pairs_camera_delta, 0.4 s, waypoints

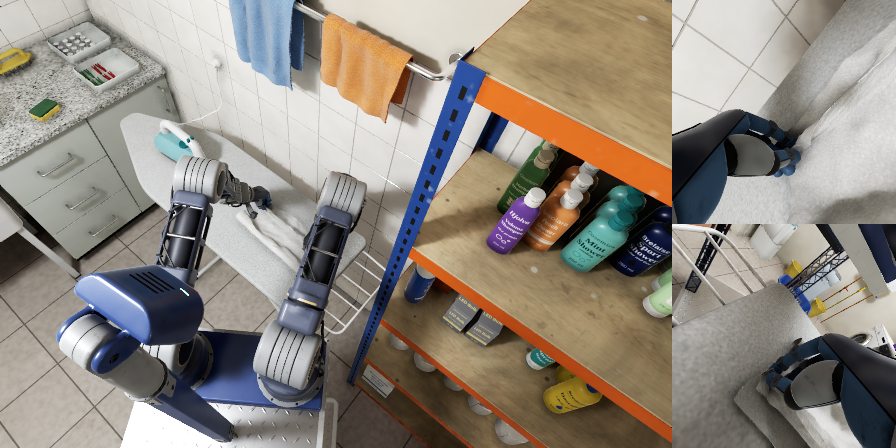R -67 95 1371, -6 54 84, -60 65 -46, 0, tips 18 40 100, 20 51 105, 3 38 103, -11 42 102. L -261 -59 1459, -5 54 84, -62 64 -45, 0, tips 15 -42 103, 20 -52 105, 4 -33 101, -11 -42 102. Camera 2106, 6 -54 -84

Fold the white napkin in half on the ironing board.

R: position x=+0 y=+1 z=+0 rotation rx=+0.0 ry=+0.0 rz=+0.1 grip=+20 thumb thumb_x=-6 thumb_y=-17 thumb_z=+4 index index_x=-2 index_y=+4 index_z=+0 middle middle_x=+0 middle_y=+17 middle_z=+2 ring ring_x=+0 ring_y=+13 ring_z=+0 | L: position x=-1 y=+0 z=+0 rotation rx=+0.0 ry=-0.1 rz=+0.0 grip=+21 thumb thumb_x=-3 thumb_y=+19 thumb_z=+2 index index_x=-2 index_y=-3 index_z=+0 middle middle_x=-1 middle_y=-23 middle_z=+5 ring ring_x=+0 ring_y=-13 ring_z=+0
